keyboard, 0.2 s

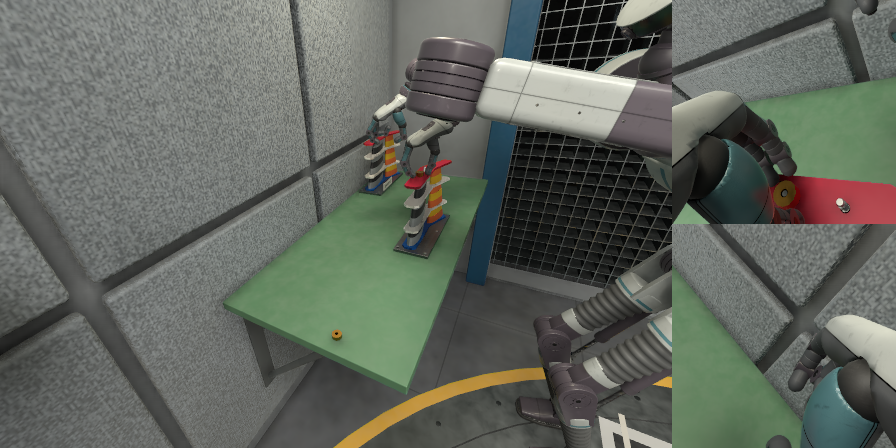R 166 298 1123, 1 100 0, -99 1 12, 31, tips 24 22 136, 24 94 138, 9 54 93. L 249 352 952, 0 100 1, 100 0 8, 34, tips 21 -31 153, 34 -85 154, 9 -85 154. Base. Camera 1422, -4 49 87, 100 8 0

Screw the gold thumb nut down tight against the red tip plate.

L> a1 x7 thumb 0 -4 0 index 0 4 0 middle 0 4 0
